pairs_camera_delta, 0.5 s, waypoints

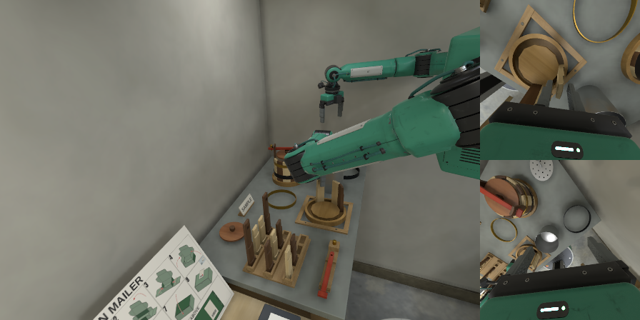R 453 -213 1294, 12 89 44, 86 -32 41, 110. L 365 98 1173, 11 89 44, -7 -43 90, 30. Base. Camera 770, -11 -89 -44

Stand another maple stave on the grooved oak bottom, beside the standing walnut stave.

R: position x=+0 y=+0 z=+0 | L: position x=-6 y=-18 z=-13 rotation rx=+0.6 ry=+1.2 rz=+0.8 grip=+3 | base forward=+0 left=+0 turn_left=+0.0
